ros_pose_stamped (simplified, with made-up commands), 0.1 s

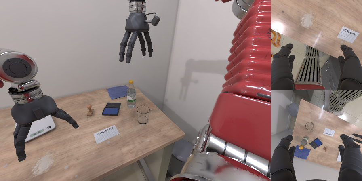R 389 -436 419, 0 0 -100, 0 100 0, 126, tips 18 -74 147, 18 74 147, -18 74 147, -18 -74 147. L 465 -77 206, 0 0 -100, 0 -100 0, 126, tips 18 74 147, 18 -74 147, -18 -74 147, -18 74 147. Camera 89 -69 513, 56 -67 -48, -77 -64 0
right_pose: {position: {x: 0.3890, y: -0.4364, z: 0.4190}, orientation: {x: 0.000, y: 1.000, z: 0.000, w: 0.000}}
right_gripper: {position: 0.1261}
right_thumb: {thumb_x: 0.0184, thumb_y: -0.0738, thumb_z: 0.1467}
right_index: {index_x: 0.0184, index_y: 0.0736, index_z: 0.1467}
right_middle: {middle_x: -0.0184, middle_y: 0.0736, middle_z: 0.1467}
right_ring: {ring_x: -0.0184, ring_y: -0.0736, ring_z: 0.1467}
left_pose: {position: {x: 0.4655, y: -0.0765, z: 0.2059}, orientation: {x: -1.000, y: 0.000, z: 0.001, w: 0.000}}
left_gripper: {position: 0.1261}
left_thumb: {thumb_x: 0.0184, thumb_y: 0.0740, thumb_z: 0.1466}
left_index: {index_x: 0.0184, index_y: -0.0741, index_z: 0.1465}
left_middle: {middle_x: -0.0184, middle_y: -0.0741, middle_z: 0.1465}
left_ring: {ring_x: -0.0184, ring_y: 0.0741, ring_z: 0.1465}

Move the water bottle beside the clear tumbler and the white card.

right_pose: {position: {x: 0.3890, y: -0.4366, z: 0.4189}, orientation: {x: 0.000, y: 1.000, z: 0.000, w: 0.000}}
left_pose: {position: {x: 0.4655, y: -0.0772, z: 0.1866}, orientation: {x: -1.000, y: 0.000, z: 0.000, w: 0.000}}
